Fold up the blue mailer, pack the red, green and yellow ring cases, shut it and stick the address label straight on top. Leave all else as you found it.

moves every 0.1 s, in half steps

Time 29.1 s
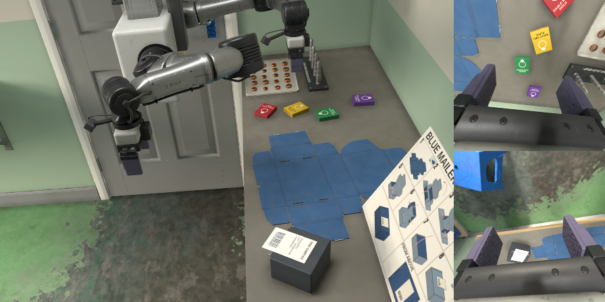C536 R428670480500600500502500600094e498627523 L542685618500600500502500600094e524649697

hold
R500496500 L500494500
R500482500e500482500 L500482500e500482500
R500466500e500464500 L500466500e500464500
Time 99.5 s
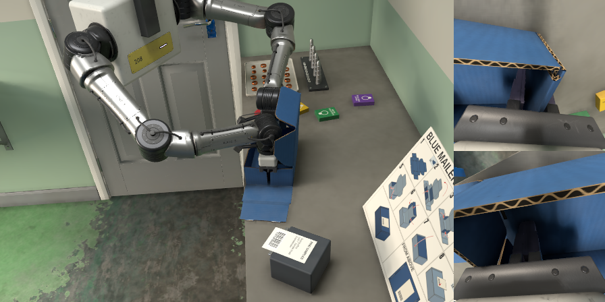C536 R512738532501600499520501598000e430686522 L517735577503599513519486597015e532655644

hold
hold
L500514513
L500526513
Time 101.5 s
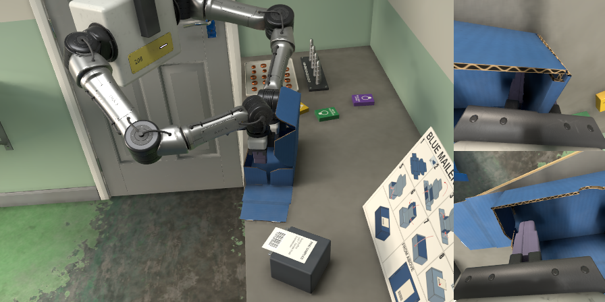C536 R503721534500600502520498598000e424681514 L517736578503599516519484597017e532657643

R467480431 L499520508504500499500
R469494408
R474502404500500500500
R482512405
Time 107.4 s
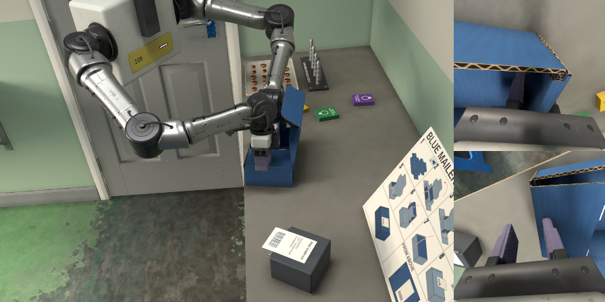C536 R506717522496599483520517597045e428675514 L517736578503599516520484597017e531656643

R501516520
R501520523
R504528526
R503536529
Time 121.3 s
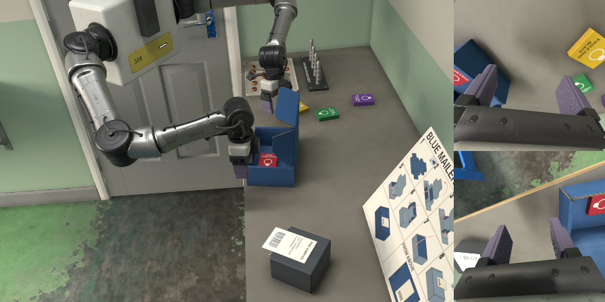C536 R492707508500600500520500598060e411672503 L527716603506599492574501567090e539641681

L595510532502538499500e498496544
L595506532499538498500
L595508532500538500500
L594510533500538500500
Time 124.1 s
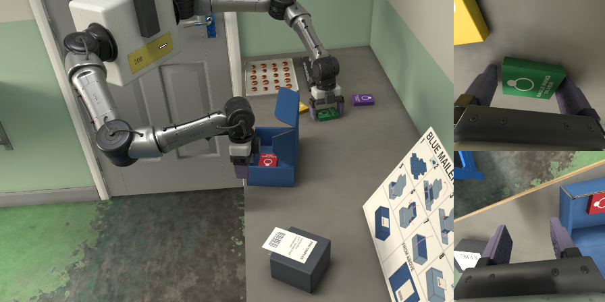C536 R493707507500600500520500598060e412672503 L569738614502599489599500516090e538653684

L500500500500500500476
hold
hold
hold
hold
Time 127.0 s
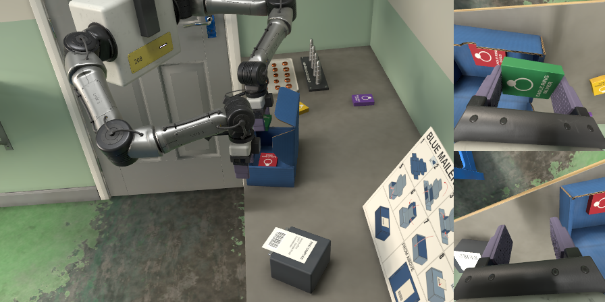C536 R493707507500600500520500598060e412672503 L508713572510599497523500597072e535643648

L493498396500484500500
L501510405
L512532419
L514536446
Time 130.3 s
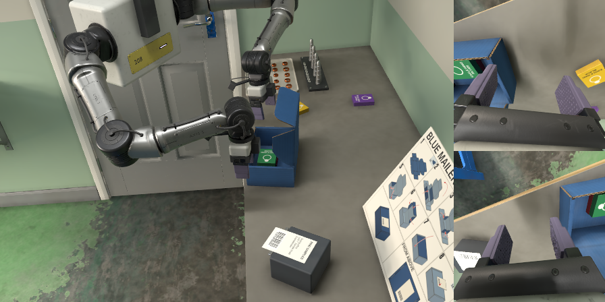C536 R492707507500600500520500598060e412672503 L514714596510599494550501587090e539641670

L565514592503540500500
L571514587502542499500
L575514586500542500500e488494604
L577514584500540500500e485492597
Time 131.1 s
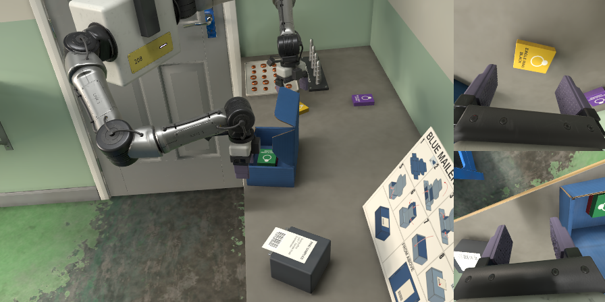C536 R493707508500600500520500598060e412672503 L541719630505599490587500549090e534640708

L502500499
hold
L502506499
L508540491
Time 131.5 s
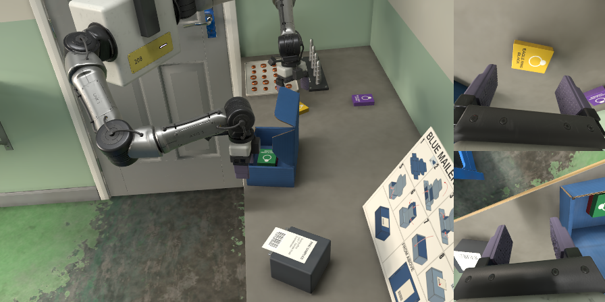C536 R493707508500600500520500598060e412672503 L541720630505599491588500548090e534640708

L514572483500502500500
L508580485e510532460
L503564495e507522471
L501544502
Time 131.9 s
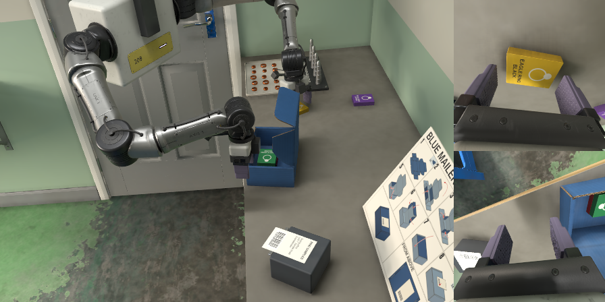C536 R492707507500600500520500598060e412671503 L543734627505599491588500547090e536646701

L501526502
L500512500
hold
L500500500
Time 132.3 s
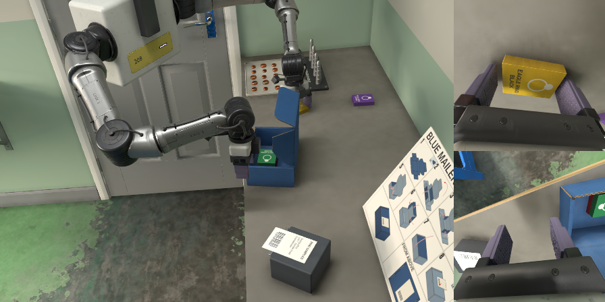C536 R493707507500600500520500598060e412672503 L543738627505599490588500547090e536647700

L500500500500500500476
hold
hold
hold
hold
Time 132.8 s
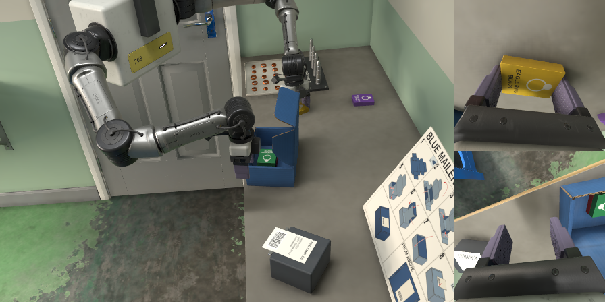C536 R493707507500600500520500598060e412672503 L543738627505599490588500547074e536647700

hold
L498494501
L500456500500500500491
L499416498500498500500
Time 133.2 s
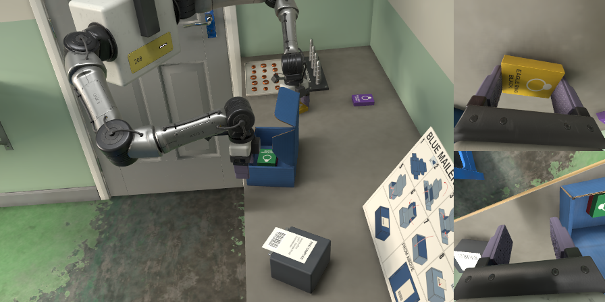C536 R492707507500600500520500598060e412672503 L543735627505599491588500547073e536646701

L494394492500486500500
L483400483500472500500e499458508
Re502496499 L458430460501466502500e506468474
L437466438501464502500e516482442
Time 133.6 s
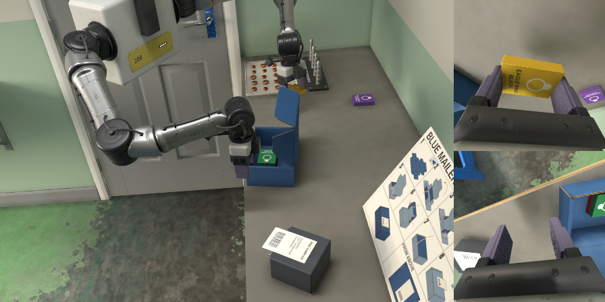C536 R493707508500600500520500598060e412671503 L539715623507599491580500561072e536638703

L423490424500464500500
L419496422500464500500
L420502424500466500500
L423500424500466500500e507508397
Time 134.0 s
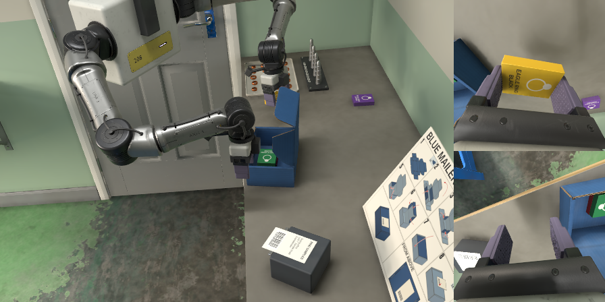C536 R492707508500600500520500598060e412671503 L523714608509599494562499579072e539639685

L430500418498464501500e499506391
L441498409498464501500e493508386
L457498400498464501500e487508388
L469498395500464500500
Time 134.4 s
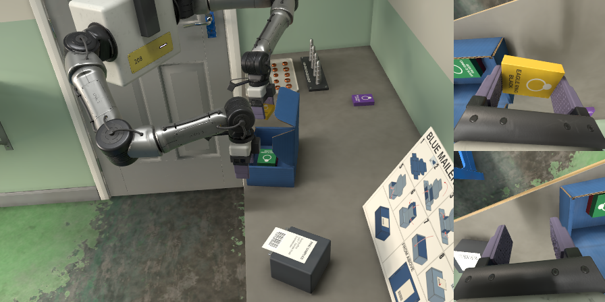C536 R493707507500600500520500598060e412671503 L511714589510599496540500592072e538641662

L478496393500464500500
L483496394500468500500
L489498391499480498500
L498502392499492498500
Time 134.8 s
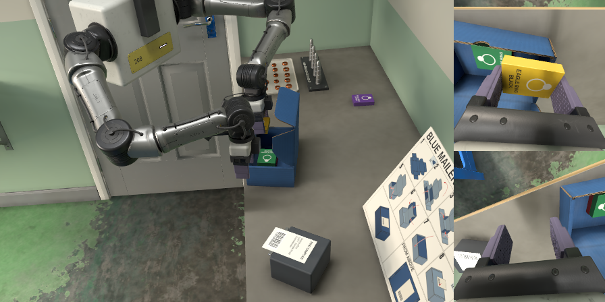C536 R493707507500600500520500598060e412671503 L508713567510599499519499598072e532643640

L508520404
L515536425e464528439
L514530457e477516464
hold
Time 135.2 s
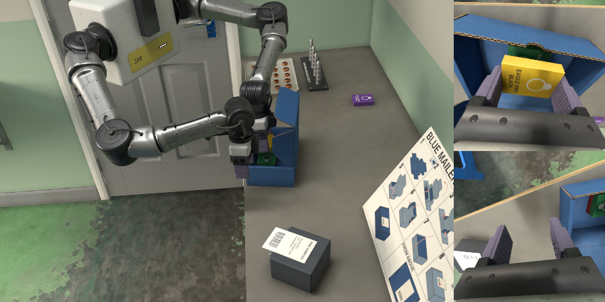C536 R492707507500600500520500598060e412671503 L509718551510599499518499598072e525648627

L506502500
hold
hold
hold
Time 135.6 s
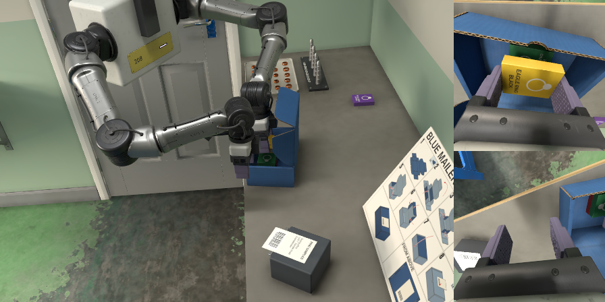C536 R493707507500600500520500598060e412671503 L510718551511599498519500598072e525648627

L506522498
L510542497
L507548499
L503536500
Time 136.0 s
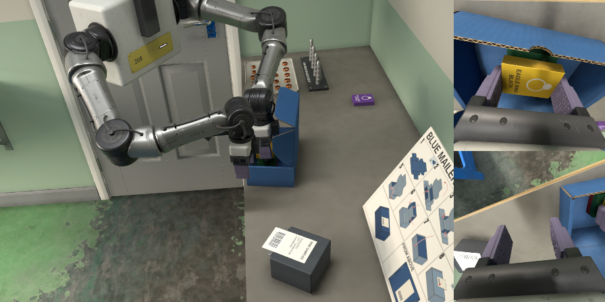C536 R492707507500600500520500598060e412671503 L511725551511599498519500598072e524652627

L500522500
L500512500500500500515
hold
hold
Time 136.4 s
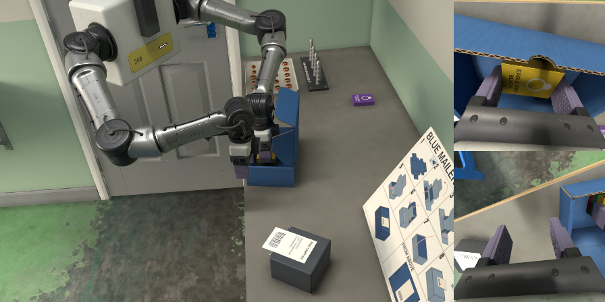C536 R492707507500600500520500598060e412671503 L511728551511599498519500598072e523654627

hold
hold
hold
R504498499502500499500 L500492500
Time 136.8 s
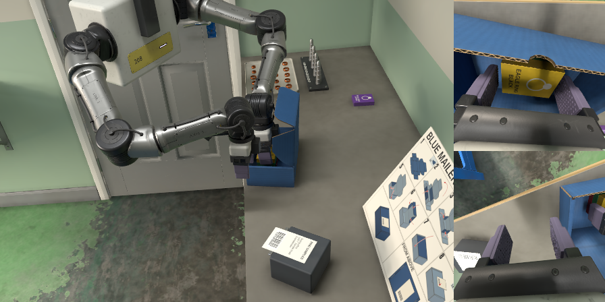C536 R493707507500600500520500598060e412671503 L511728551511599498519500598087e523654627

R525492489516500497500 L494456502
R551486480530498493500 L489418512e516448513
R567480477539498490500 L488414542e529442538
R571480482539498490500 L488438576497498500493e541452567
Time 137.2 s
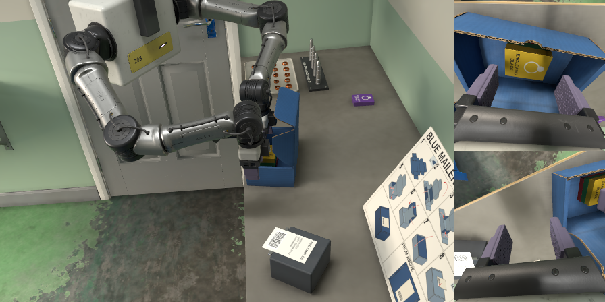C536 R501704504503598518519482597060e419669506 L509715554511599498519500598087e527646630

R568486503540500492500 L489464601487492503500e550472599
R563492522538500492500 L494474607474486504500e551484622
R541494520523500493500 L508472606467482504500
R518500509 L516466602464480504500
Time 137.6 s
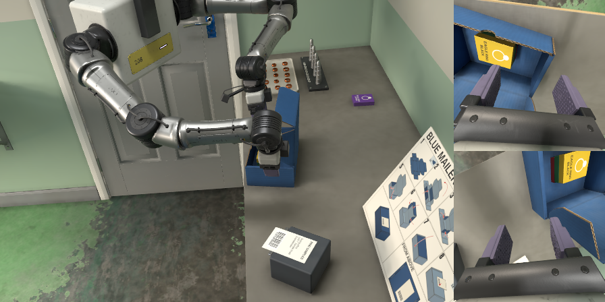C536 R513702506508591541517458589060e432667513 L509708575511598483511516598080e537642654

L522456597464480504500
R499502498 L528454592464480504500e508496655
L546448579467480504500e498488649
R500500500 L563442556466480503500
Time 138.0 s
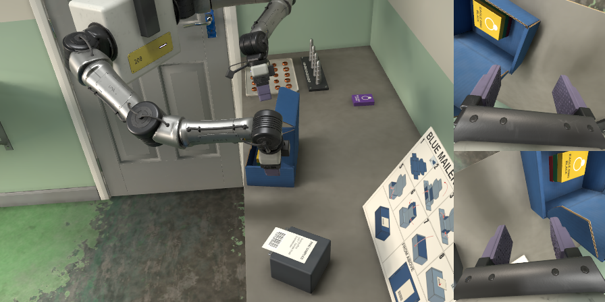C536 R513702506508591542517458589060e432666513 L515698593512591461496540592080e539640686

L580442514464480504500
L588444478464480504500
L591450449466480503500e498498513
L582460436467482502500
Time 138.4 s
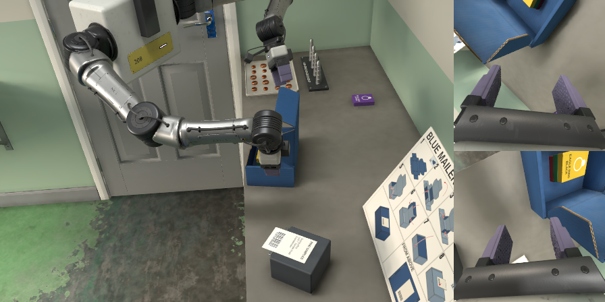C536 R513702506508591541517458589060e432666513 L532687592517579441483561577080e537640699

L544490419477488501500
L504520412
L487524435
hold
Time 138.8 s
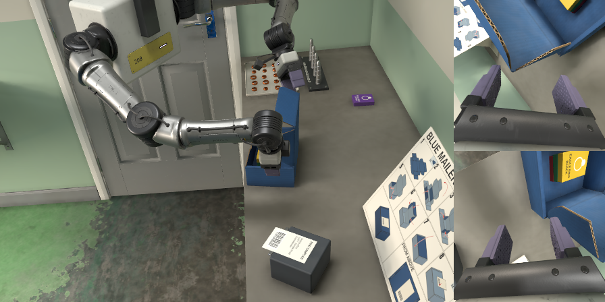C536 R513702506508591541517458589060e432666513 L537688576520573435478568570080e539644687

hold
hold
hold
hold
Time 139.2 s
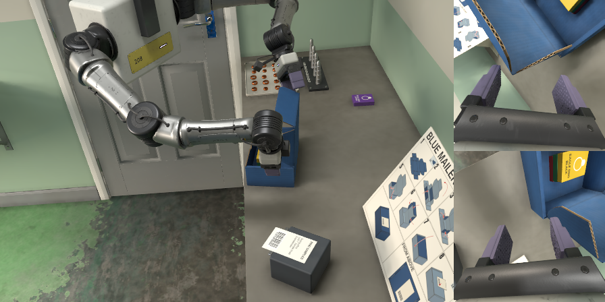C536 R513702506508591541517458589060e432666513 L537688576520573435479568570080e539644687

R499500498 L499502498
L499502498
R499500498
L499500498
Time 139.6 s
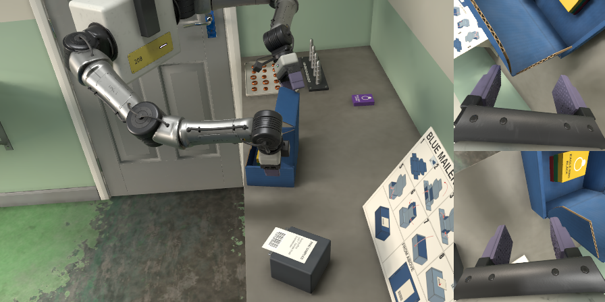C536 R513702506508591541517458589060e432666513 L536688576520573435479568570080e539644686

hold
hold
R505500525 L495500475
R510500546501498502500 L491500450e503498448
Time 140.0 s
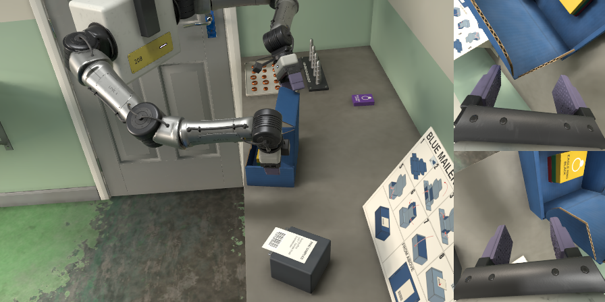C536 R514702509508591541517458589060e432666513 L536688573520573435479568570080e539644685

R513500552 L488502442e502494438
R509498542500500500500 L492506454501500502500e500498448
R506502529 L494512471508500504500
R503500516 L494514487514500504500
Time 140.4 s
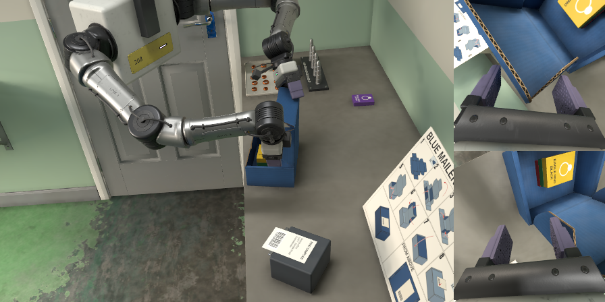C536 R515702517508591541517458589060e432669514 L534690564519576437478565572081e539644674

L498516494
R500500503 L496516498
R491504505 L487514503
R485508507 L475508505
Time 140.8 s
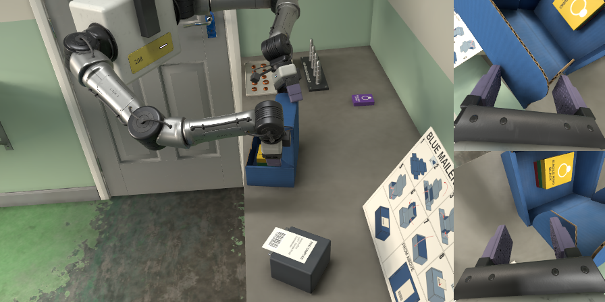C536 R515703518508591542517458589060e432670514 L532691564519577439477564574081e539644672

R481512506 L470506507
R480514504 L467508507
R480516504 L468508506503500500497
R483516504 L467510507503500500496
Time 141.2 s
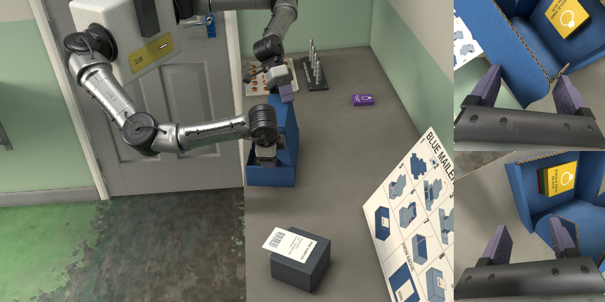C536 R511706518508591542517458589060e427673512 L526692566519577440477563574081e539645672

R480518504 L462512508501500502490
R478524505 L455516509501500502500e499506493
R478528505 L454520510
R483526501 L456526513504502502508
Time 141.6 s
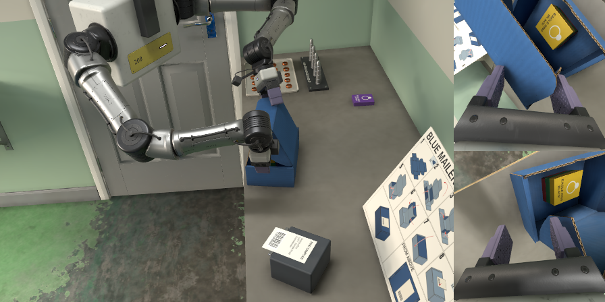C536 R507710519508591542517458589060e423677511 L518694567519577439478564574071e539646670

R496506483 L458528515510510502500
R515484461498500501500 L462530517517518504500
R549464469485500504500 L466528516525522505500
R575462499469498510500 L472526513528524505500
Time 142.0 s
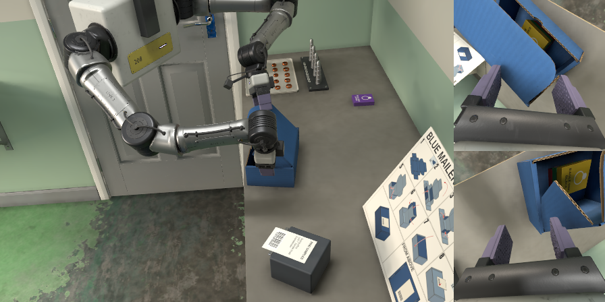C536 R512707514506593536517463591060e427673512 L510699570510584447486554583080e539647668

R580478542461498512500 L478524514531524505500e498472470
R565500571459498514500 L485522513532524504500
R541522589461500512500 L489518509533524501500
R524532590462500511500 L494512508531524500500
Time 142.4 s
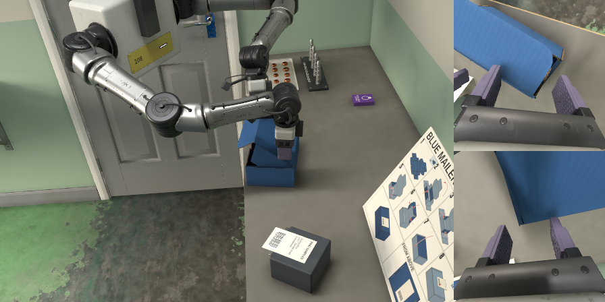C536 R524708528497600509519492598060e443666523 L507703572500594465500535594080e538642662

R510536568474500506500 L501504504531524500500
R504530541 L507494502530524495514
R500520516 L506484500519516482500
L496478501505508469500
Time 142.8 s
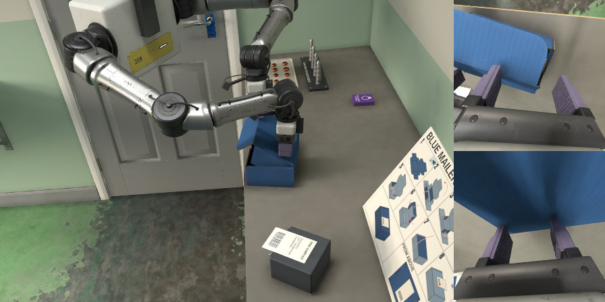C536 R525713535495600501519500598060e445669528 L508701572504598481515519597081e537637655

L464492507500504463500
L432512510499504462500e477478433
L418532509498504460500
L426538508497504463500
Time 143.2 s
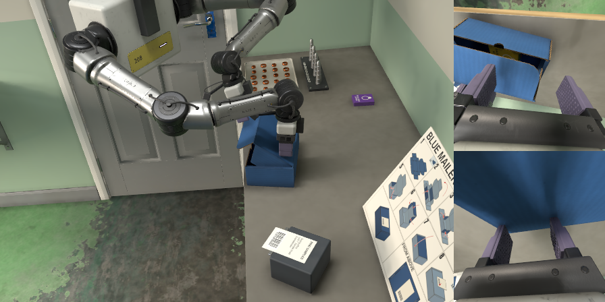C536 R525713536495600501519500598060e446669529 L495704574531593479523514596094e533633643

L454530508499502477500
hold
hold
L501500502500500500500
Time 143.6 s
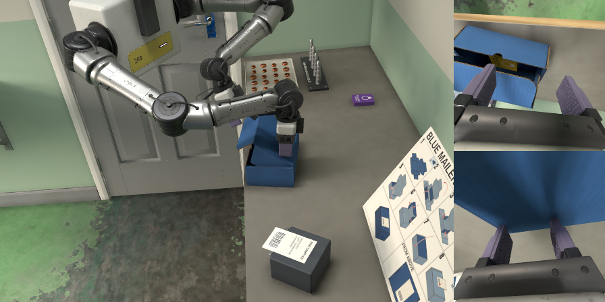C536 R525713536495600501519500598060e446669529 L491707574537591479524513596094e530635636

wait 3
R497502500
L498500501
hold
L498502501
hold
hold
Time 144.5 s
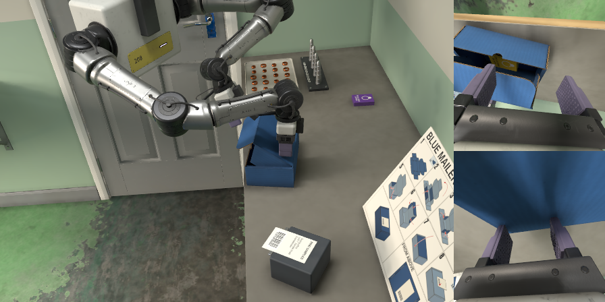C536 R525713536495600501519500598060e445669528 L491707575537591479524513596094e530635636

L498500501
L507516499
R496502501 L523546493
R494504500 L542560491e505532509
L555548488
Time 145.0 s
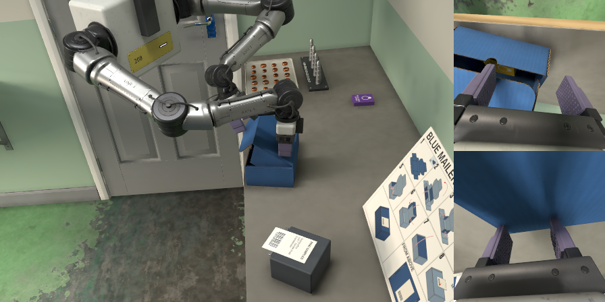C536 R524713536495600501519500598060e445669528 L496714573537591479524513596094e531639637

R497504500 L552530490
R494506500 L536516493
R494508500 L516512497
R493512501 L502508499
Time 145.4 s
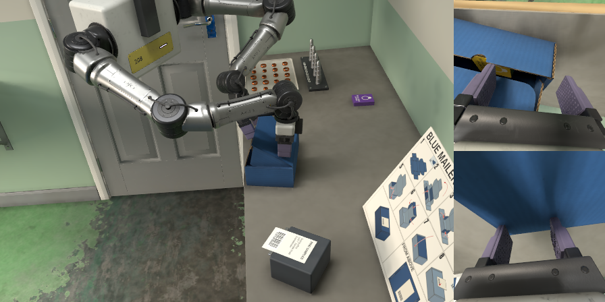C536 R524713536495600501519500598060e445670528 L503719572537591479525513596094e532642640

R493512501 L488506502
R493512501 L475504505
R494510500 L467500507
R494510500 L464492507e490492479
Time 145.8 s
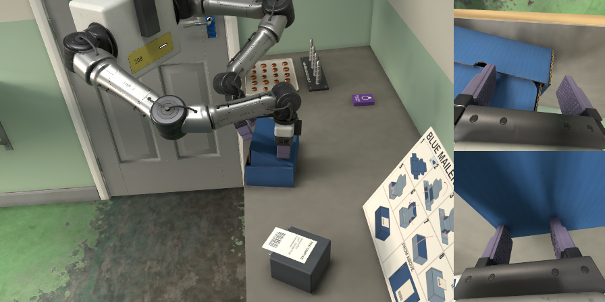C536 R523715536495600501519500598060e444671527 L499719573537591479525513596094e531643638

R494512500500500497500e494502492 L475478505507498505500e495482488
R494518500498500491500 L491462502517496517500e503472503
R494520500498500491500 L525462495519494529500
R493526501 L561486488514496535500
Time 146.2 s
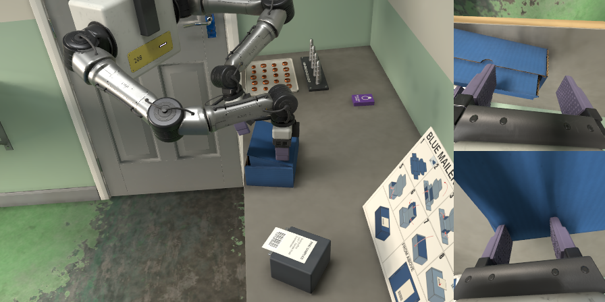C536 R522717536499600500519500598060e442672526 L498713573527595487521507597094e531638639

R496520501 L571514487507500533500
L553532492505500525500
R498498501 L525540495502500514500
R498480501 L509540498
